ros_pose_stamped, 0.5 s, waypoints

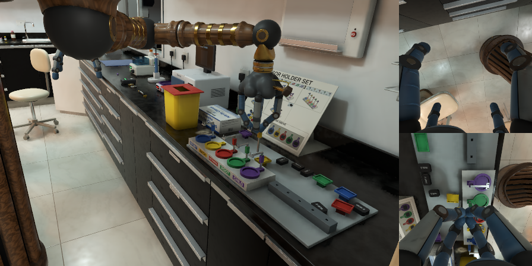R 525 -487 169, 1 -1 -100, -19 98 -1, 6, tips 0 -12 177, 12 -1 177, -1 13 177, -14 1 177. L 508 267 263, 0 0 -100, 0 -100 0, 195, tips 0 110 179, 110 0 179, 0 -110 179, -110 0 179. Base. Camera -336 -696 506, 83 40 -39, 45 -89 4
right_pose: {position: {x: 0.5253, y: -0.4868, z: 0.1688}, orientation: {x: -0.095, y: 0.995, z: -0.007, w: 0.003}}
right_gripper: {position: 0.0055}
right_thumb: {thumb_x: 0.0000, thumb_y: -0.0125, thumb_z: 0.1774}
right_index: {index_x: 0.0120, index_y: -0.0011, index_z: 0.1773}
right_middle: {middle_x: -0.0014, middle_y: 0.0127, middle_z: 0.1773}
right_ring: {ring_x: -0.0135, ring_y: 0.0010, ring_z: 0.1768}
left_pose: {position: {x: 0.5077, y: 0.2669, z: 0.2633}, orientation: {x: -1.000, y: 0.000, z: 0.001, w: 0.000}}
left_gripper: {position: 0.1954}
left_thumb: {thumb_x: 0.0000, thumb_y: 0.1098, thumb_z: 0.1788}
left_index: {index_x: 0.1098, index_y: 0.0000, index_z: 0.1788}
left_middle: {middle_x: 0.0000, middle_y: -0.1098, middle_z: 0.1788}
left_ring: {ring_x: -0.1098, ring_y: 0.0000, ring_z: 0.1788}
base: {forward: 0.0000, left: 0.0000, turn_left: 0.000}

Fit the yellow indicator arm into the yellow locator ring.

right_pose: {position: {x: 0.5904, y: -0.3310, z: 0.1667}, orientation: {x: -0.098, y: 0.995, z: 0.003, w: -0.002}}
right_gripper: {position: 0.0000}
right_thumb: {thumb_x: -0.0010, thumb_y: -0.0025, thumb_z: 0.1714}
right_index: {index_x: -0.0010, index_y: 0.0060, index_z: 0.1693}
right_middle: {middle_x: 0.0046, middle_y: -0.0013, middle_z: 0.1694}
right_ring: {ring_x: -0.0005, ring_y: -0.0071, ring_z: 0.1688}
left_pose: {position: {x: 0.5077, y: 0.2668, z: 0.2633}, orientation: {x: -1.000, y: 0.000, z: 0.001, w: 0.000}}
base: {forward: 0.0000, left: 0.0002, turn_left: 0.000}
